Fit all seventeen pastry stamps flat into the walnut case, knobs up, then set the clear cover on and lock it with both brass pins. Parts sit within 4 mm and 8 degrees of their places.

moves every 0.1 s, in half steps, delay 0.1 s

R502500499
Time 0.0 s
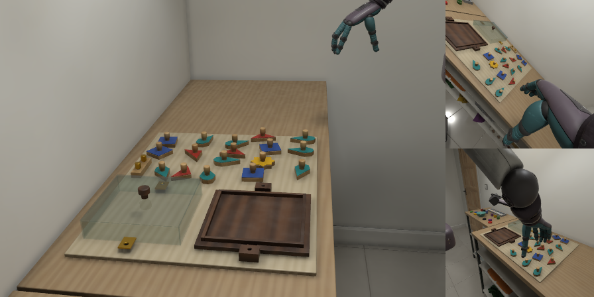C523 R596584618500600500400500493096t515488623i521606624m504606625r487607622l472604602e654468572

B505497500
B516490500
R496500501 B529482500
B538477501
B539477501
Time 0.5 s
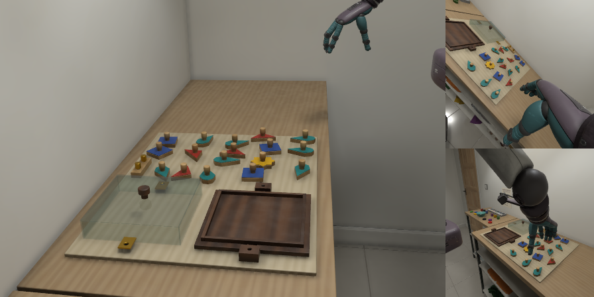C523 R588584623499600500400499493096t515488623i521606624m504606625r487607622l472604602e647468576

B532481501
B518489500
hold
hold
hold
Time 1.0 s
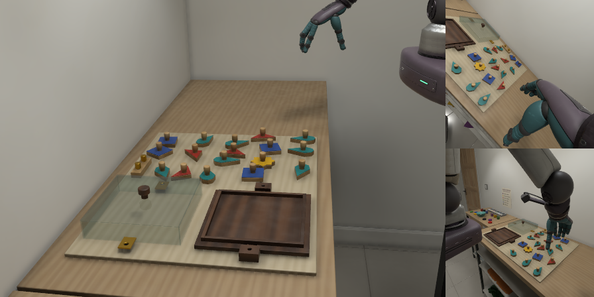C523 R575584629500600500400500493096t515488623i521606624m504606625r487607622l472604602e633468583

hold
hold
hold
hold
hold
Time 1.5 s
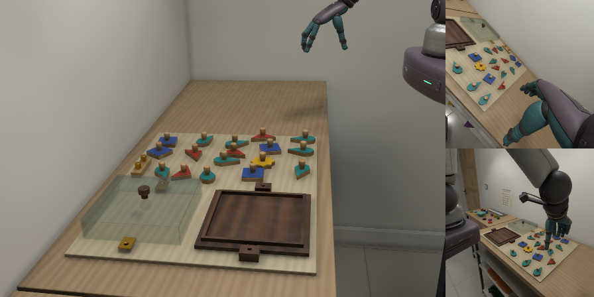C523 R575584629500600500400500493096t515488623i521606624m504606625r487607622l472604602e633468583

R498474497
R490448490500496500500
R465424471500488500500
R438416448500478500500
R412430428500470500500
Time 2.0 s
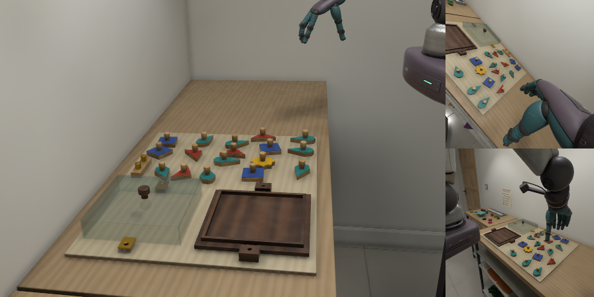C523 R573577627500600500400500490096t515488623i521606624m504606625r487607622l472604602e632466577

R395452415500464500500
R385476408500462500500
R382490407500460500500
R390498411500462500500
R402500420500466500500
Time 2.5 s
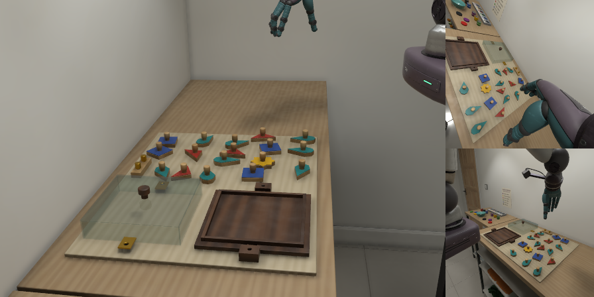C523 R547567607500600500408500461096t515488623i521606624m504606625r487607622l472604602e626464573

R423498437498474501500
R446498455498482501500
R470498475500490503500
hold
hold
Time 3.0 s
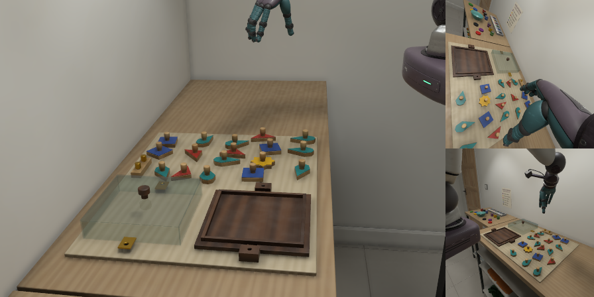C523 R533567596500600500416500446096t515488623i521606624m504606625r487607622l472604602e618467577

R503500498500500500500
R504500499
hold
R503504500
R502512499e501514502
R502524499e501526502
R502534499e502538499
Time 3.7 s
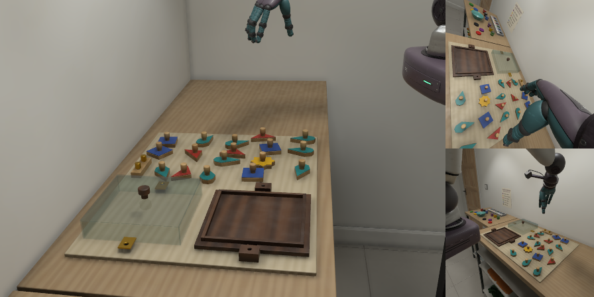C523 R533568596500600500416500446096t515488623i521606624m504606625r487607622l472604602e618468577

R502544499e500546500
R502554499e500552503
R502560499e499554506
R503558500e499554506
R503554500e500552503
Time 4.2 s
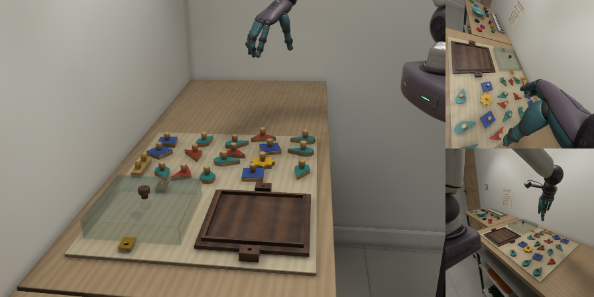C523 R533579596500600500416500446096t515488623i521606624m504606625r487607622l472604602e618478578

R503550500e500550500
R502546499e500548497
R502546499e500548497
R502548499e500550500
R502548499e500550500
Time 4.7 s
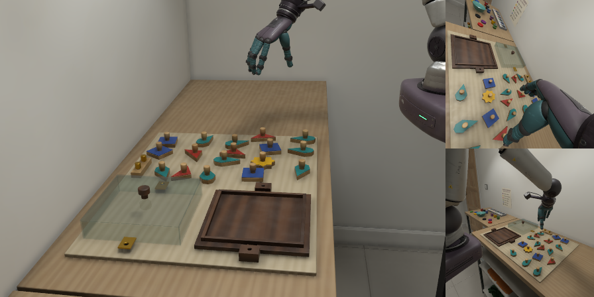C523 R533591596500600500416500446096t515488623i521606624m504606625r487607622l472604602e618489578

R502550499e500550500
R502546499e502550499
R502548499e500550500
R503546500e502548499
R503548500e500548500
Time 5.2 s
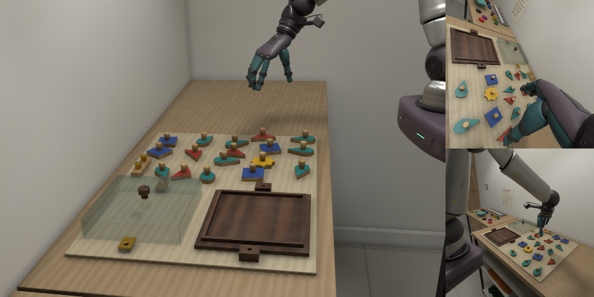C523 R533602596500600500416500446096t515488623i521606624m504606625r487607622l472604602e618501578

R502548499e500548500
R502546499e502548499
R502548499e500550500
R502548499e500550500
R502548499e500550500
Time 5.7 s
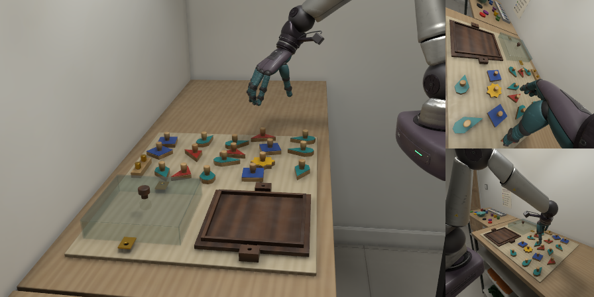C523 R533613596500600500416500446096t515488623i521606624m504606625r487607622l472604602e618512578

R502548499e500550500
R502548499e500550497
R503546500e500550497
R502540499e503548493
R502530499e504540495
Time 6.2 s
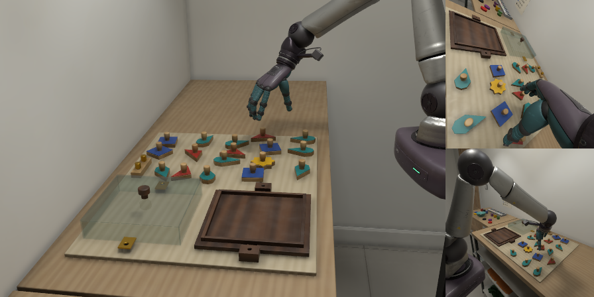C523 R533624596500600500416500446096t515488623i521606624m504606625r487607622l472604602e618523578

R502518499e502526496
hold
hold
hold
R502502499
Rr500497501
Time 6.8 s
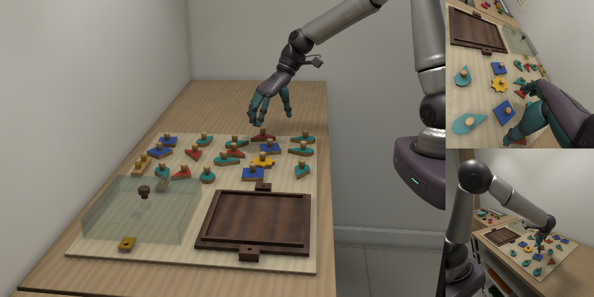C523 R533628596500600500416500446096t515488623i521606624m504606625r487607622l472604602e618529577

Ri501500500m501500500r500476499l501488505
Ri502500500m502500500r501442481l505457504
Ri502500500r502441455l507438480
Rr503464451l505451456
Rl503479459
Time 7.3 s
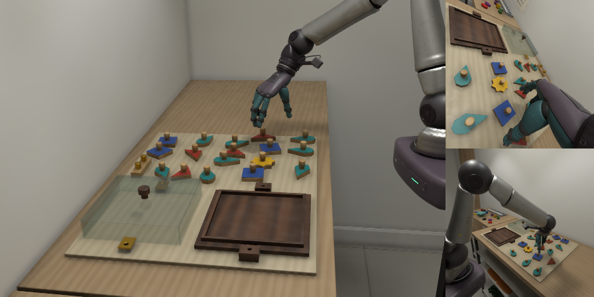C523 R533628596500600500416500446096t515488623i523605624m506606625r488549601l476559604e618529577

hold
Rl500502493
R499504498t500508501i500489501m500492500r500500495l500501495
R490520497500496500500t500512501i500485501m500488500
R484538494t500514501i501487500m500488500
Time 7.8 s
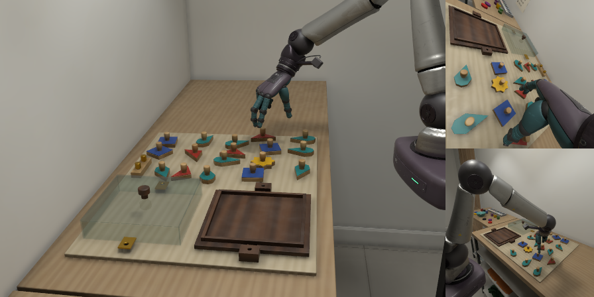C523 R533628596500600500416500446096t515488623i523605624m506606625r490540570l479539562e618529577

R485552496500496500500t500512500i501489500m500488500
R493552497t500513500i500488500m500488500
R499536498t500513500i500488500m500488500
Rt500512500i500488500m501488500
Rt500510500i500495500m501488500
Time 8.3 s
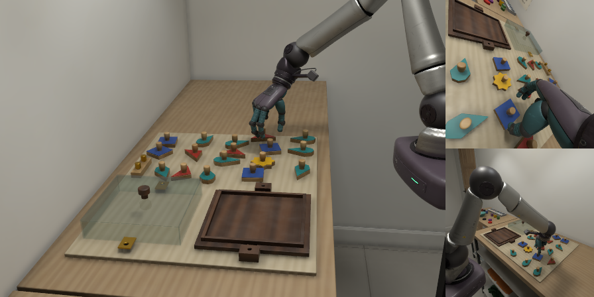C523 R530638596500600500417500444055t515511624i524580625m506584625r490540566l479539559e614533584

Rt500508500i500495500m500495500
Rt500502500i500496500m500495500
Rt500503500m500497500
Rt500504499m500496499r500501500
R504498499t500501500m500499500
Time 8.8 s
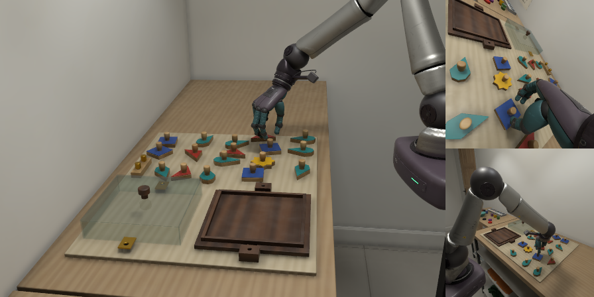C523 R530639595500600500417500444035t515521624i524571625m507572625r490540566l479539559e613533584

Rt500501500
hold
hold
R503514500t500502500i500497500m500497500
R503528500t500504500i500495500m500495500
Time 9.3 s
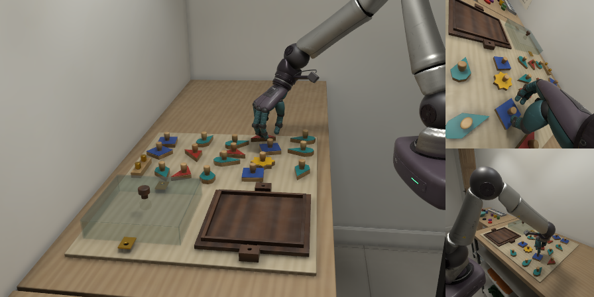C523 R530639595500600500417500444032t515524624i524570625m507571625r490540566l479539559e614533584

R503534500t500504500i500495500m500495500
R500528500t500504500i500495500m500495500
R502516499t500504500i500495500m500495500
R502506499t500504500i500495500m500495500
Rt500504500i500494500m500495500
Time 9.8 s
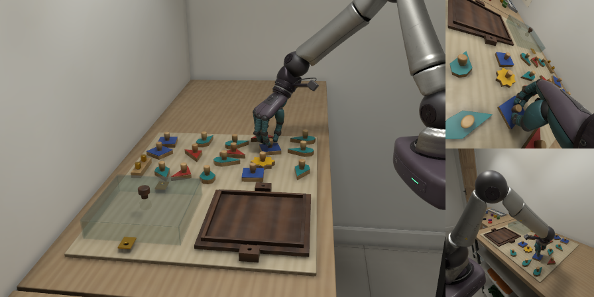C523 R530645596500600500417500444018t515530624i524562626m506563625r490540566l479539559e612535587

Rt500504500i500494500m500495500
Rt500504500i500494500m500494500
Rt500503499i499498499m500499499
Rt500507498i499497498m500498498r500500499l500501499
R502496499t501512496i499496498m499496497r500500497l501500497
R502474496i499495498l501500497
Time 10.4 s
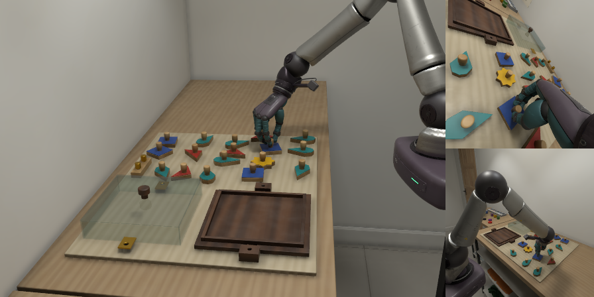C523 R530645596500600500417500444011t515532624i524557626m507559625r490540566l479539559e612535587

R501450487t501511497i499494498m500494498r500500497l501501497
R500426456501504502500r500500497l501500498
R501420418501506502500r500500497l500500498
R501434381500508500500r500500497l500500498
R501456360500508500500
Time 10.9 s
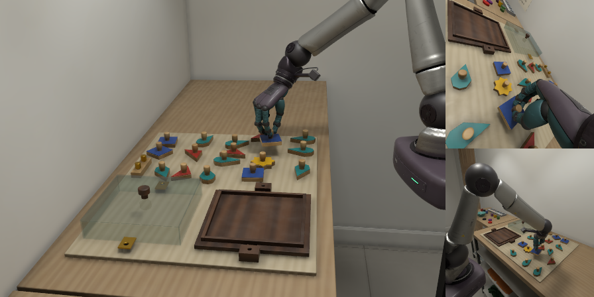C523 R530634589500600500416500446009t515533624i524557625m507559626r490540561l479539555e616529578

R501476350500508500500r500501497l500501498
R501488347500510500500
R501496347500510500500
R501500347498510501500r499501499l500501499
R500500348498510501500
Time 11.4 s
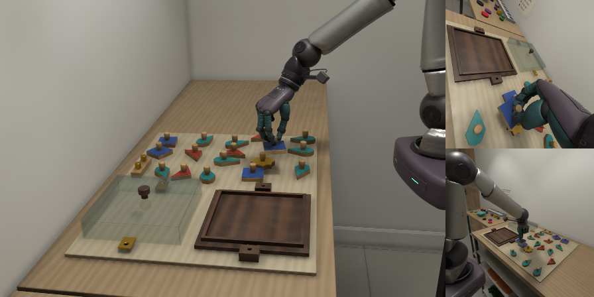C523 R529628556500600501412500452009t515533624i524557625m507559626r491541557l479540552e621522559

R501500350498510501500
R500498352498510501500t502511497m499493497r500501499
R499498358498510501500e487498465
R500498362498508501500e480500468
R498498366498508501500e474502464
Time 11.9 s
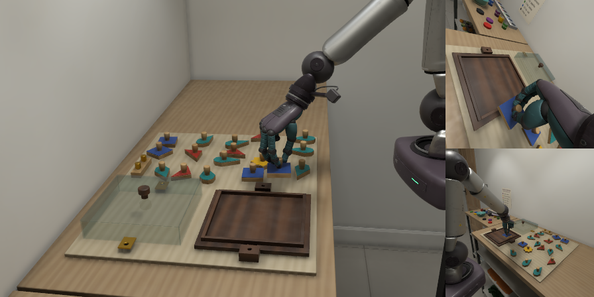C523 R529628522500600501409500459009t516533624i524557625m506558625r490542556l478541551e620521549

R499500368498508501500e470504458
R500502370498508501500e466508453
R501508374498510501500e464510442
R500518380498510501500e461514432
R501530391498508501500
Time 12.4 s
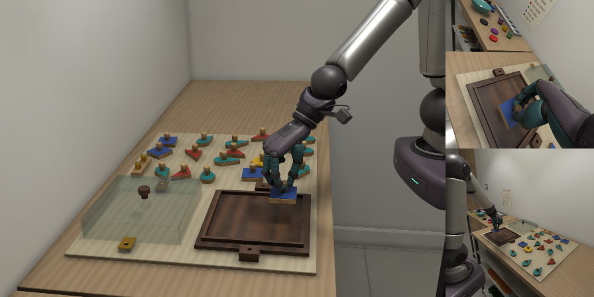C523 R528629493500600501407500464009t516533624i524557625m506558625r490542556l478541551e613522540

R501542423
R501544457
R502530486500502500500
Rt500511496m500494497r500501499
hold
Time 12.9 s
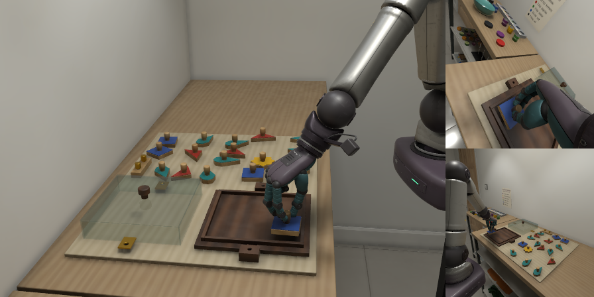C523 R527637477500600501405500468009t516533624i524557625m506558625r490542556l478541551e606526526

hold
hold
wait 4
R501498504
hold
hold
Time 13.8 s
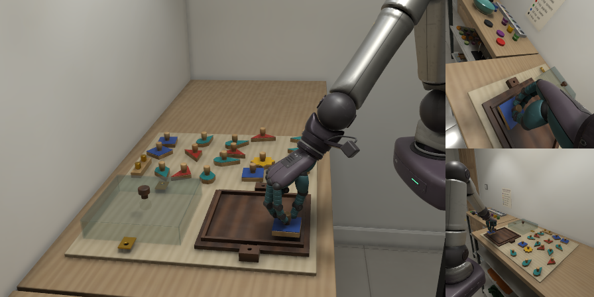C523 R527638477500600501405500468009t516533624i524557625m506558625r490543556l478541551e606526526

hold
R501500502498494501500
R501500502497490502500
R501502502
R501502502
R501508502
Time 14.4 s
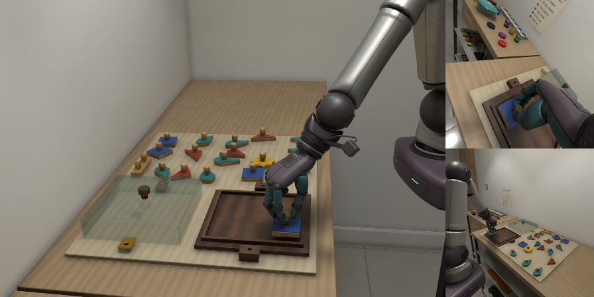C523 R527638477499600499407499465009t516533624i524557625m506558625r490543556l478541551e605526527

R503514500
R506516498
R509516496
R508512494
hold
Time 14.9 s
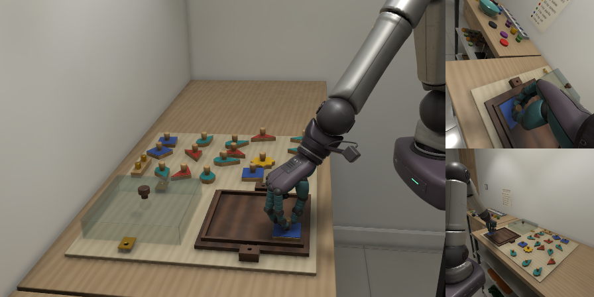C523 R527641476499600499407498464009t516533624i524557625m506558625r490543556l478541551e605527524

R504504499
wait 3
R504500499t500505499i499497499m500497499
R504498499t501500500i500500501m500499500
Rt500498500i500502500m500502500
R506494501t500496500i500504500m500504500
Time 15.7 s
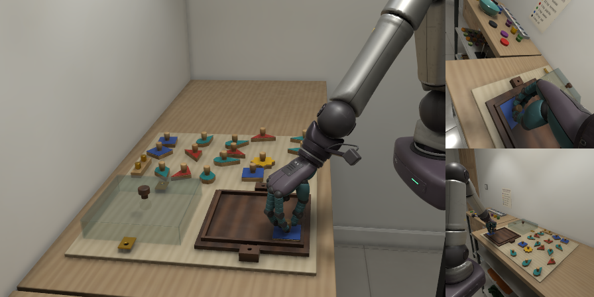C523 R528642476498600499407498464010t515533624i524557626m506560626r490543556l478541551e605527522

R503476505t500490500i500513499m500510499r500499502l500499502
R500454517500504500500i500512500m500511499r500496503l500499504
R491444556500514500500t500495501m500507500r500499505l500499503
R484448598500528500500t500499500m500501500r500499503l501499505
R478464628500536500500r500501505
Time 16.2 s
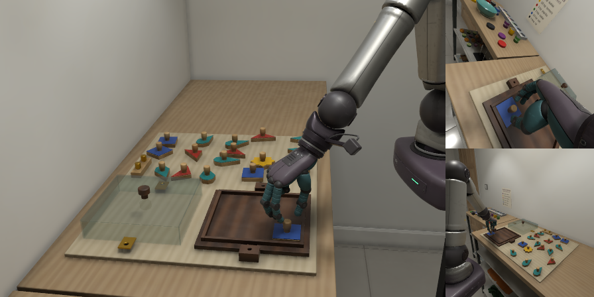C523 R527636479498600499406498467032t515523624i524570625m506572625r490540559l478540554e607525528

R476478642500542500500m500499500l501499504
R475488648500542500500r500501503l500500502
R475494651502544499500i499500500r500500502l500500501
R475496651502544499500
R474498649502544499500r500499501
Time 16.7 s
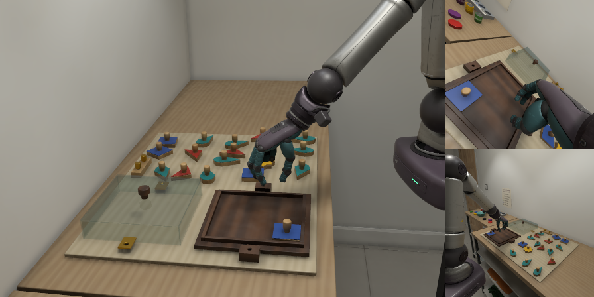C523 R523631506498600500400498494031t515524624i524570625m506571625r490541564l479539559e614522536

R474502649500542500500
R474506646500542500500r500499501
R478516634500538500500e468508513
R481526614500534500500
R486534584500524500500
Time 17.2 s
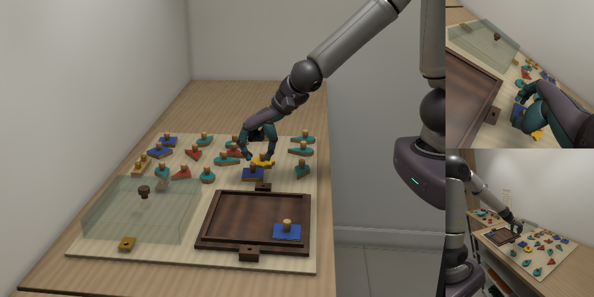C523 R516632542499600500405500530032t515524624i523570625m506571625r490540566l479539559e611523538

R493536552502514499500
R497524524502506499500
hold
hold
R503500500
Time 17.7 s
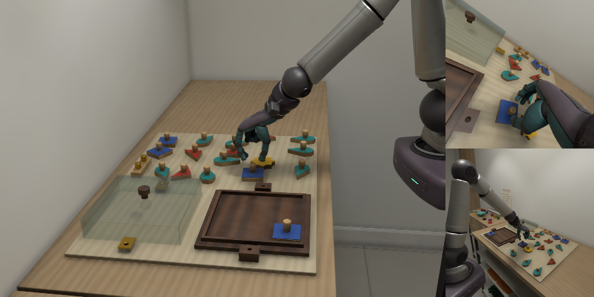C523 R514639554500600500409500541032t515524624i523570625m506571625r490540566l479539559e604525538

hold
hold
hold
hold
R501514502t500504500i500495500m500495500
R501528502
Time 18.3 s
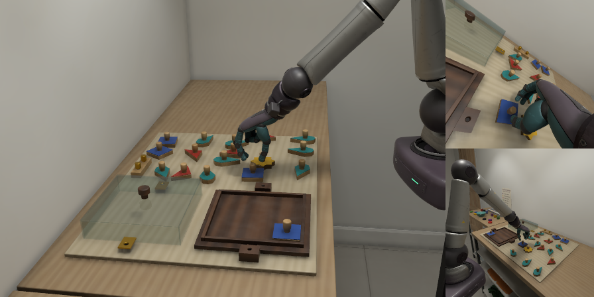C523 R515639554500600500409500541032t515524624i523570625m506571625r490540566l479539559e604525538

R501536502i500495500m500495500
R501528502t500503500i500495500m500495500
R501516502t500503500i500495500m500495500
Ri500495500m500495500
Rt500503500i500495500m500495500
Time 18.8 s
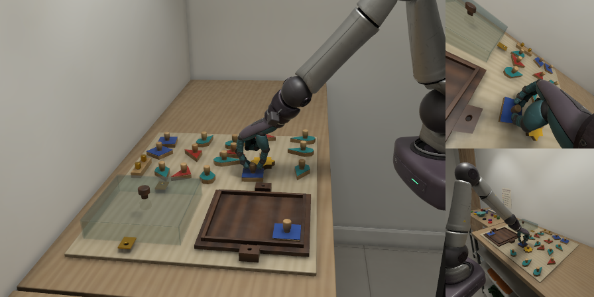C523 R514645554500600500409500541018t515529624i523562625m506562625r490540566l479539559e599527535

Rt500503500i500495500m500495500
Rt500503500i500494500m500495500
Rt500501500i500499500m500499500
Rt500505499i499498499m500498499r500500499
R503500500t501510497i499496498m500497498r500500497l500500497
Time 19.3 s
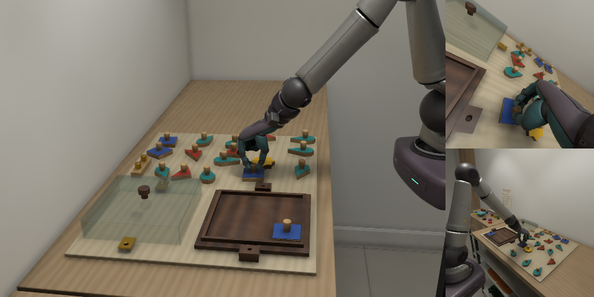C523 R514645554500600500409500541012t515530625i524557626m506557626r490540566l479539559e599527534

Rt501512496i499495497m500495497l501500497
R503486500t501511497i499495498r500500497
R502462499t501511497i499493498m499494497r500500497l501501498
R510436480498502501500l500500498
R524418451r500500497l500500498
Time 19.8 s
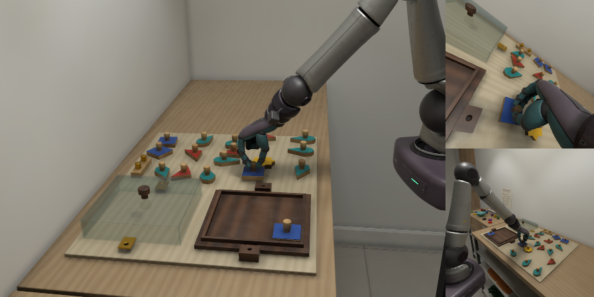C523 R514644554500600501409500541010t515532624i524557625m507557625r490540563l479539556e601526536

R540422415500504500500r500500497l500500498
R552442387501504502500
R558470371501504502500m500495498r500501498l500501498
R561492365500504500500
R559510372500504500500
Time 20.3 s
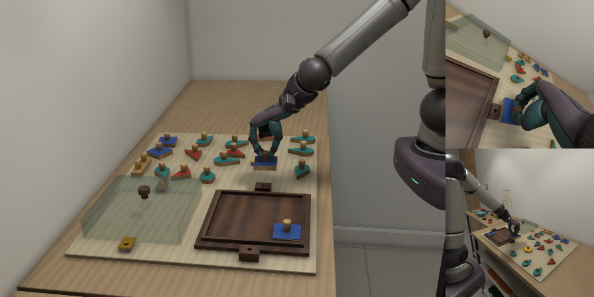C523 R521629538499600500410499543009t515532624i524556626m506556625r491540559l479540553e617522536

R552528387500504500500r499501499l500501499
R540540415
R523546449
R512540479r500501499
hold
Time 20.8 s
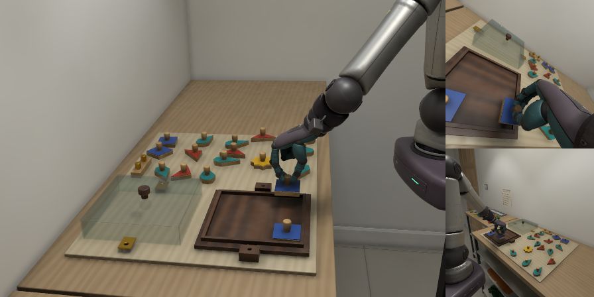C523 R532634511499600501411498546009t515532624i524556626m506556625r490541557l478542551e616522530

hold
R502500503
hold
R501500502
R501500502498500501500
R501504502497498502500
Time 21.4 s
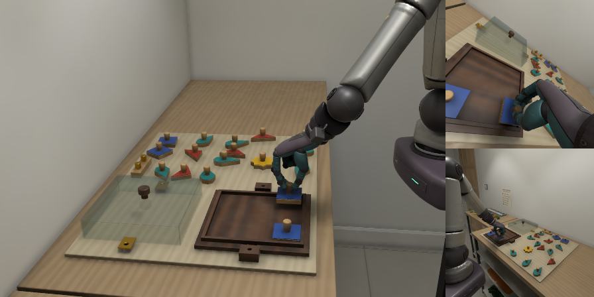C523 R533638510499600501411499546009t515532624i524556626m506556625r490542556l478542551e615523528

R504508502
R502514503
R505516504500500503500
R507516507
R510514507
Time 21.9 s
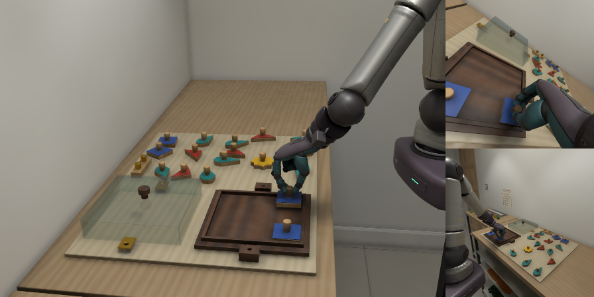C523 R533641510497600500411498545009t515532624i524556626m506556625r490542556l478542551e614523527

R507510507
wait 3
Rt500505499i499496499m500498500
R504500502t499500500i500499500m500499500
Rt500498500i500502500m500502500
R502496503t500496500i500504500m500504500
R499474506t500489500i500513500m500513500r500499502l500499501
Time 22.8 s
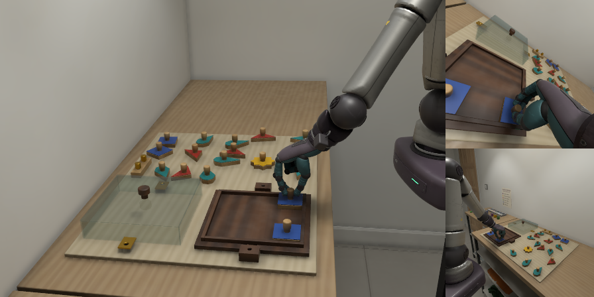C523 R534642511497600500411497545011t515531624i525558626m506557625r490542556l478542551e613524526

R490452514t500492500i499515499m500513500l500499504
R460442541t500496500i499509499m500508500r500499506l500499503
R431450572i499502499r500499504l501499505
R405464595500498497500i500498500m501500500
R395478604r500500502l501499504
